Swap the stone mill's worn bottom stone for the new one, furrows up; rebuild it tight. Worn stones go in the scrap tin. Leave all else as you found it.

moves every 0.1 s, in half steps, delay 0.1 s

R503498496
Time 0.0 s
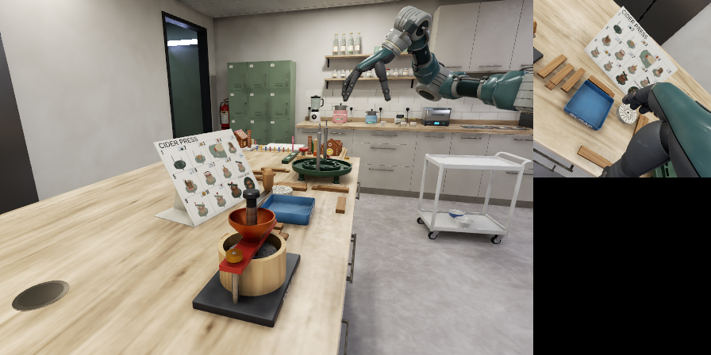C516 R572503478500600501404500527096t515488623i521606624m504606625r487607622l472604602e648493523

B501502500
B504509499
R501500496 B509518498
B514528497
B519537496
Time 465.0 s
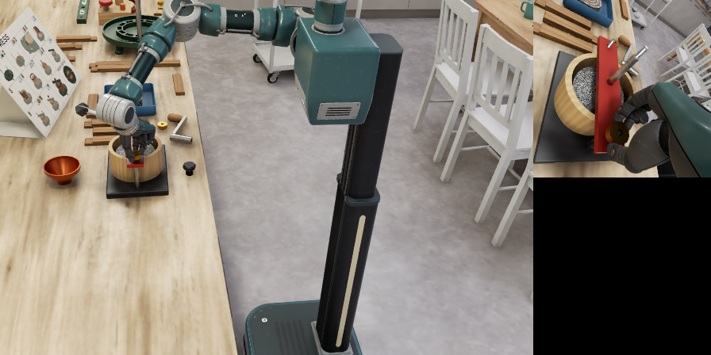C535 R426728591500600501523499597025t515527624i523568626m505566625r490543556l478542551e455647630

R502500501500410500500t501498500i500502500m500502500
R504498501500386500500t500495500i500505500m500505500r500499501l500500501e497478550
R504500501498380499500t499493500i500505500m501507500r500498504l500499504e495498574
R503500500498380499500t499495500m501505500r500499503l500499503e496510591
R501500498498382499500r500498506l501498505
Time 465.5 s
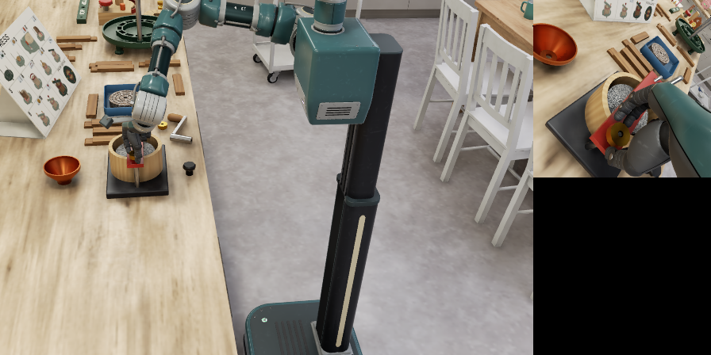C535 R425729591499600501443499582038t515521624i523573626m506573625r490542558l478541553e455642640

R503498497499382502500r500500504l501500503
R503500497497382500500r500500504l500500503e517472591
R504500498498382499500r500500502l500500502
R503500497498382499500t500501500r500500502e527502607
R501500498498382499500l501500501
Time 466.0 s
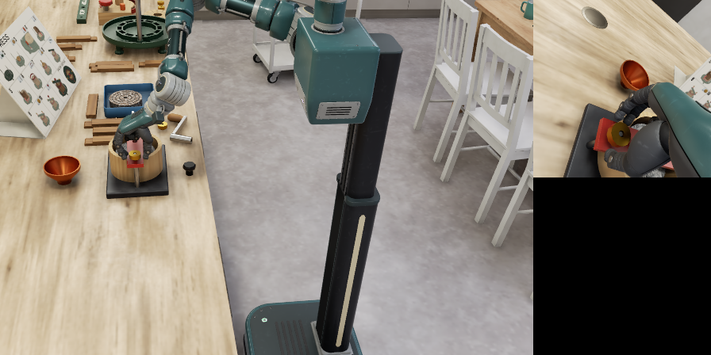C535 R426728591499600500400499492040t515519624i523574626m506574625r490541564l478540558e458639663

R500502500497386497500r500500502l501500501
R498498499497418500500e518472528
R500498497496454502500r500499501
R501498496497476500500l500499501
R501500498498480499500
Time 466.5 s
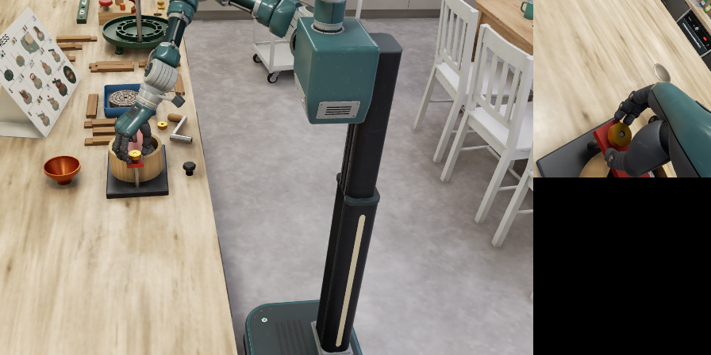C535 R426728591499600498430498428039t515520624i523574626m506574625r490541566l479540559e463636676

R500500500500480500500
R502500501500480500500
R503500500501480498500e500456463
R504500498501478498500e501450456
R503498497500478500500e500464460
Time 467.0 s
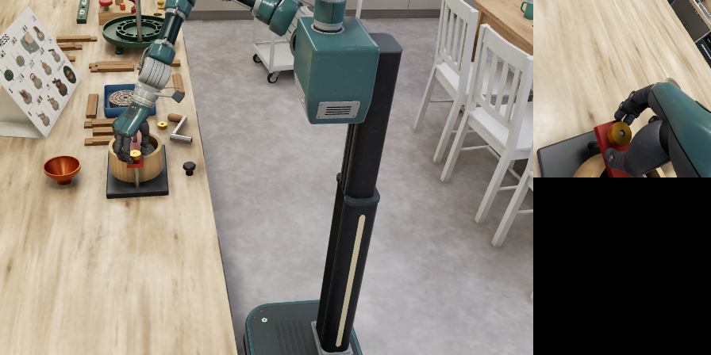C535 R425729591500600499445499417039t515520624i523574626m506574625r490540566l478539560e463629672

R501500498500480500500e499490486
R503500497500476500500e497528521
R507500495498462499500e495588564
R508498496498450499500e500620584
R504498501497444500500e501616561
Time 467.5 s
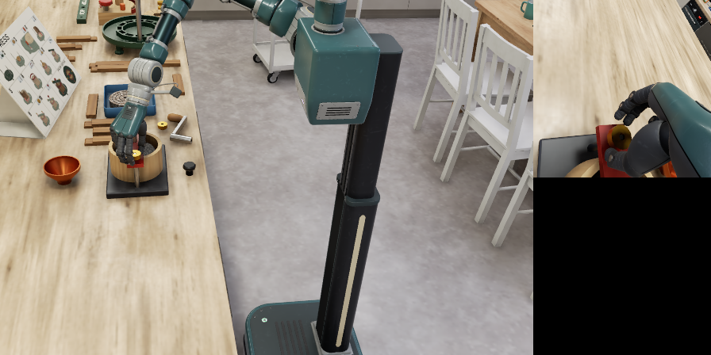C535 R425728591500600498471499404039t515520624i523574626m506574625r490540566l478539560e463638677

R503498500499442502500
R504498495499426502500
R501496496498406499500e480572465
R500498497498390499500
R500496497497384500500e467536406
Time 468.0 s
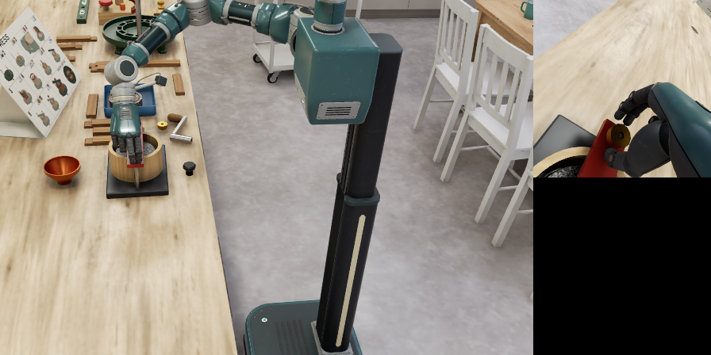C535 R425728591501600499530498405039t515520624i523574626m506574625r490540566l478539560e461654678

R501498498497380500500
R501498498499380502500e475514379
R503500500502380501500
R501498498502380501500e490494373
R501498498503380500500
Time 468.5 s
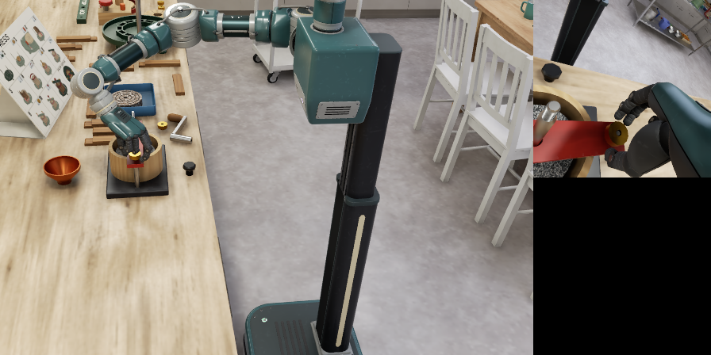C535 R425729591502600499597498477039t515520624i523574626m506574625r490540566l478539560e454661652

R500496500502380501500e504484406
R502496501502408501500
R502498501503452503500
hold
hold
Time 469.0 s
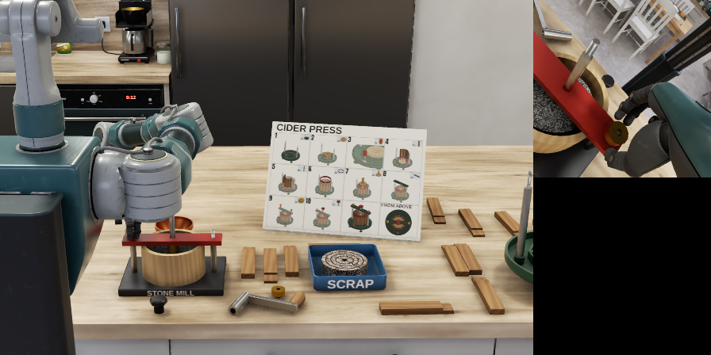C521 R422692662500600498533498405039t515520624i523574626m506574625r490540566l478539560e459622626

Ri500498500m500499500
Rt500505500i500494500m500495500
R498498499500502500500
R499498497500504500500i500494500m500495500
R499500497500512500500t500504500i500495500m500495500
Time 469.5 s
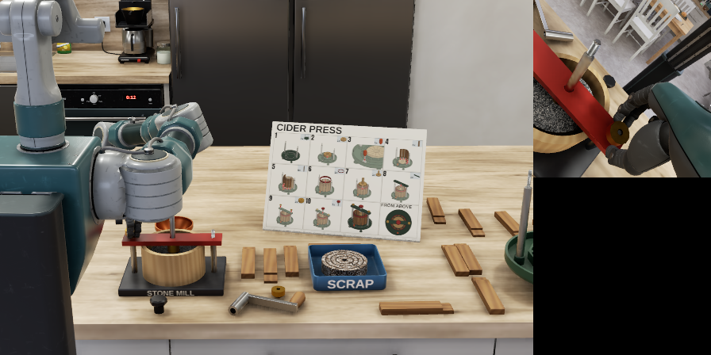C521 R422692663501600498532498405030t515524624i523569626m506570625r490540566l478539560e459622626

R498500496501550498500t500504500i500499500m500495500e517506499
R497500498501590498500t500504500m500499500
R499500497501614498500t501514496i499490497m500493497r500500499l501500499e575508491
R499500495500618500500t503527490i498481494m499486494r500500497l501500497
R499500495501620498500t504532487i497479493m499483493e612500471
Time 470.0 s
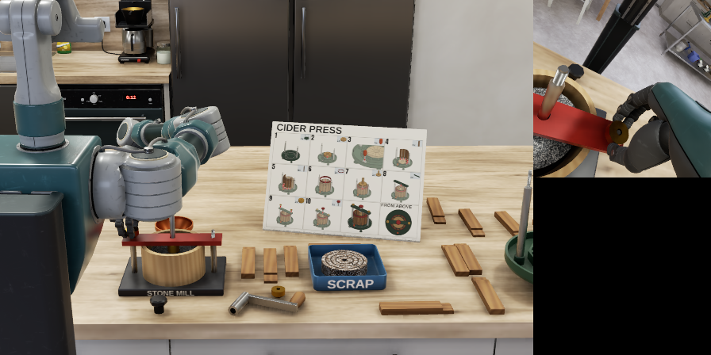C521 R422692663500600498470498405024t514527624i524567626m506567625r490540565l479539559e468623625

R497500493501620498500t504530488i497482494m499485494r500500497l501501497e616490462
R494498494501620498500r500500497l501501497
R494500494500618500500t504527490i498485495m500487495e600476453
R494500494500614500500t505524492i498487496m500490496r500500497l500500498e580466455
R494502494501608498500t505520494i498490497m500492497r500501497l500500498e557448462
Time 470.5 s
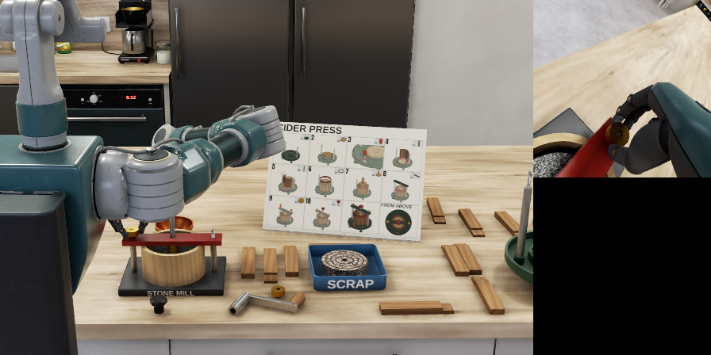C521 R422692663499600499402499478023t513527624i524564625m506565625r490540561l479540555e496619616

R494502494501588498500t505516496i498492498m500494498l500500498e528440477
R494502494501564498500t505514497i499494499m500495499r500501497l500501498e503438490
R494504494501548498500t505513497m500496499e484434500
R494504494501544498500t505513497i499495499r500501498l500501499
R496504495499544497500t505513497m500497499l500501499
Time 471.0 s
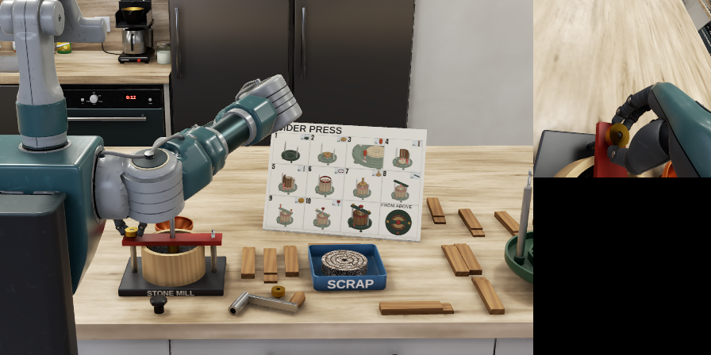C521 R422692663498600500409498541024t513525624i524563625m506565625r490541557l478541552e502604611

R499504495499540497500t505514497r500501499e428412511
R499504495500530496500t506517496i499494498m500496498r500502499e452448506
R499504495501522498500t505518495m500495498e487490502
R499504495501516498500
R496504495501516498500t505520494i499493498m500493498
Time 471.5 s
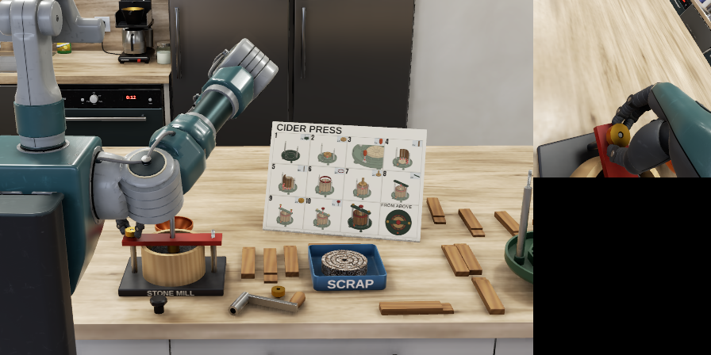C521 R422692662497600500424498565023t514527624i524564625m506566625r490543556l478541551e492589612

R495504497502516497500t505522494i498490497m499491497e539550497
R495502497502516497500t506523493i498489497m499490497
R497502498501516498500e525540496
R497502498499516497500t505521494i499490497m500491497
R497502498501518498500t504520494i499491497m500492497e514534499
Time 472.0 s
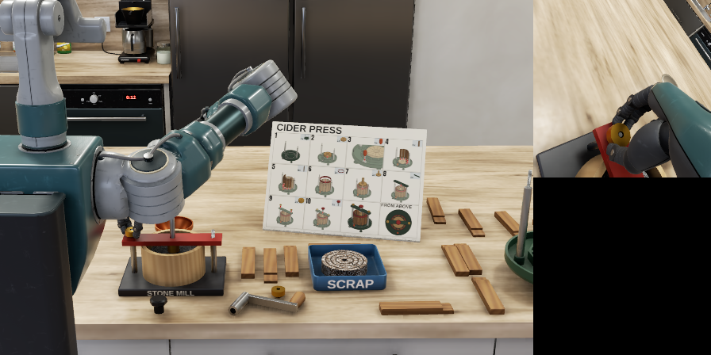C521 R422692662497600501434498575022t515527624i523564625m505565625r490543556l478541551e499597611

R495502497502516497500t504518495i499492497m500493497
R497502498502516497500t504516496i499493498m500494498
R497502498499516497500t504515496i499493498m500494498
R497502498501516498500t504516496
R497502498502532497500
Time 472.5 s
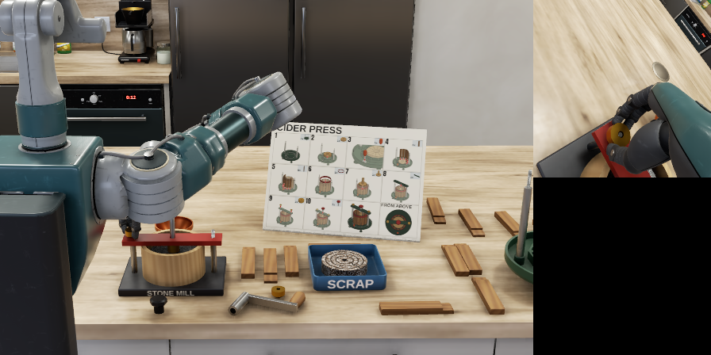C521 R422692662498600500446498584023t515527624i524564625m506565625r490543556l478541551e502602610

R497502498500568496500
R497502498500600496500e453536535
R497502498502616497500
R497502498503620495500e410524549
R497500498501622494500
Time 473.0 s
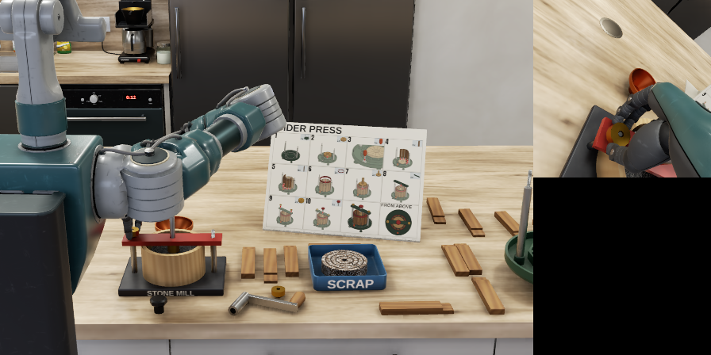C521 R422692662498600501515499599023t516527624i524564625m506566625r490543556l478541551e495609616

R496500500501620494500e402530539
R497500501500620496500t502515496
R496498500500620496500
R496498500500620496500e425542516
R497498498500608496500e433522511
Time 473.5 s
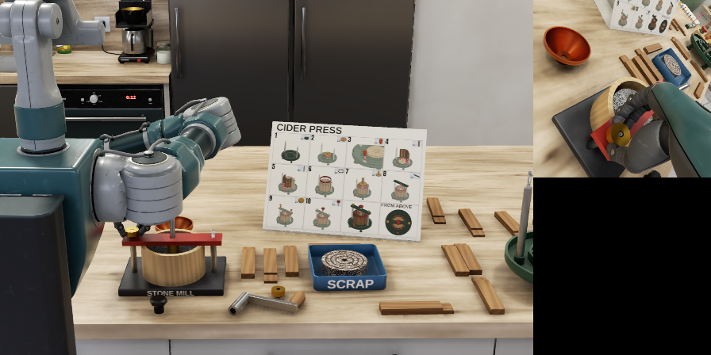C521 R422692662500600501593499536023t515527624i524565625m506566625r490543556l478541551e473618624

R497498498500580496500e447502508
R497498498499554497500e462490505
R497498498499542497500e467486504
R497498498499542497500e470486503
R495500497498540499500t502512497i499493498m500494498
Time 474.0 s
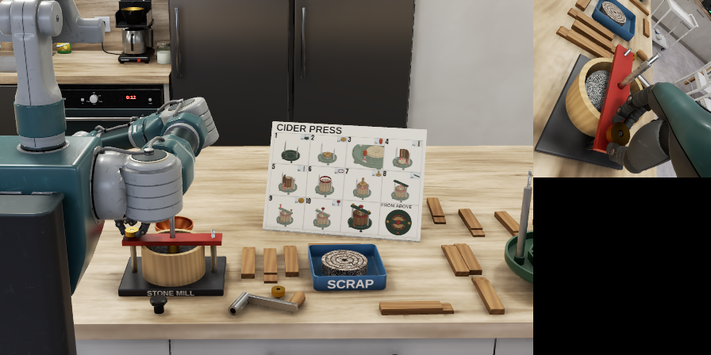C521 R422692662502600500597498478023t516527624i524565625m506566625r490543556l478541551e462619626

R497498498500532500500t502511497
R497498498500518500500t501512497i499492498
Rt501515496i498491498m500492497e463436496
R497498498t501512497i498492498m500494498
Rt502514496i498491498m500493497
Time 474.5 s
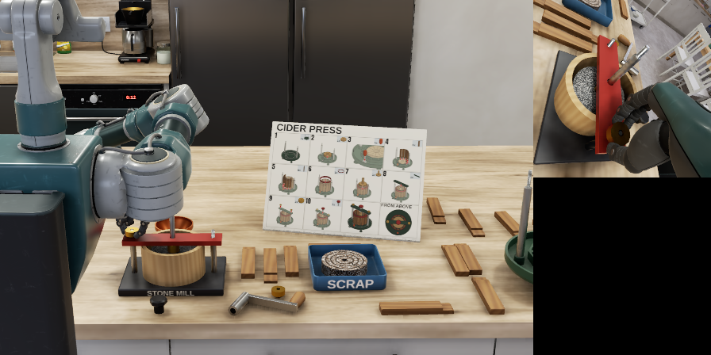C521 R422692662502600500591498460023t515528624i524565626m506566625r490543556l478541551e456613626

Rt502515496m500491497
Rt501508498i499495499m500496499
R498498496500498500500t499500500i500501500m500500501
Rt500499500m500501500
R498500496500496500500t500498500i500502500m500502500
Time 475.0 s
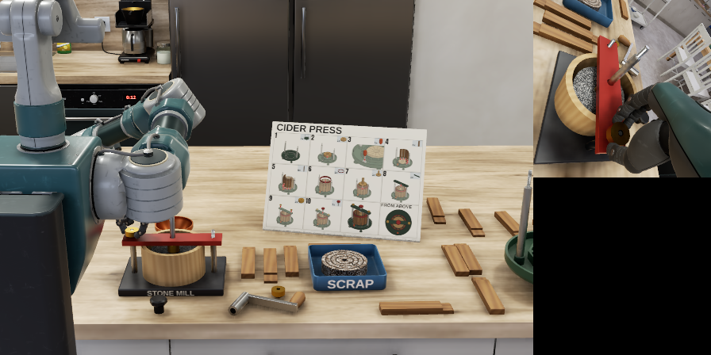C521 R422692662502600500592498460025t515527624i524567626m506568626r490543556l478541551e454610626

R499500497500470500500t500498500i500502500m500502499
R499500497500428500500t500497500i500503500m500503500
R499500497500396500500t500494500i500507500m500505500r500498504l500500502e538474495
R500500496499382502500i500505499r500499503l500499503e566494495
R499500497499380502500r500498507l501498506e588514492
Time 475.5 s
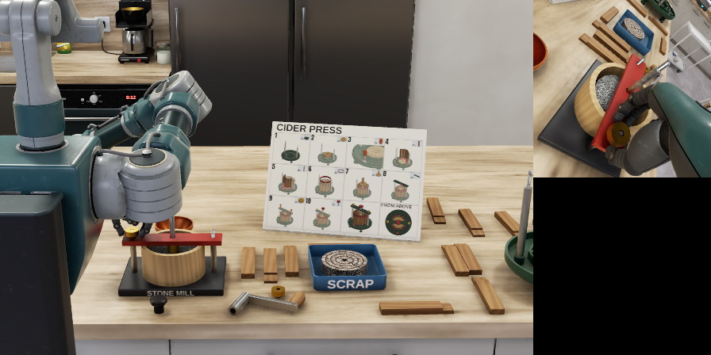C521 R421692662502600500599498512035t515522624i524572626m506572626r490542558l478541552e458606626

R501500498501382503500r500499504
R500500500501382503500r499500504l500500503
R498498499499382502500m500500499r500500502l500500502e585470471
R497500498499382502500r500500502l500500502
R495500497499382502500l501499502
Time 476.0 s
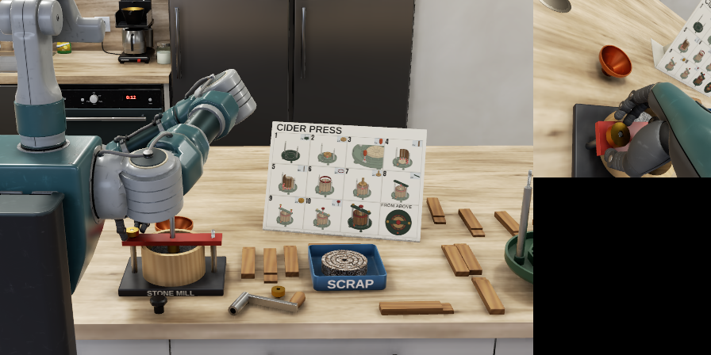C521 R422692662500600501539499592039t515520624i524574625m506574625r490541564l478540558e480604621

R498500496501382503500r500500502e598506453
R498500499501382503500r500499501
R500500500501402503500r500499501e542474469
R499498502501436503500
R496498502499464502500
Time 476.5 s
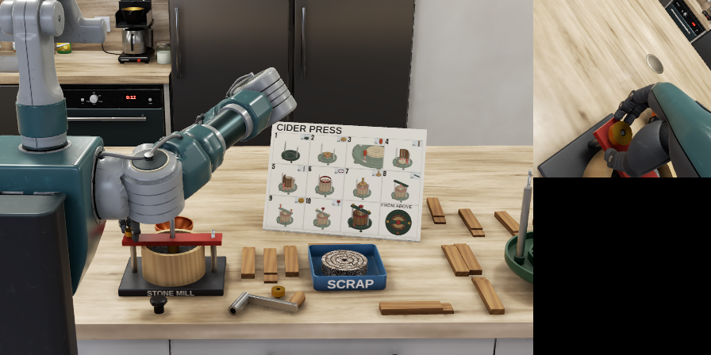C521 R422692662499600502447498585039t515520624i524574625m506574625r490540566l479539559e499601612

R498500499499474502500
R500498500499476502500
R501500498500476500500
R499500497498476499500e461456507
R498500496498476499500e461462507
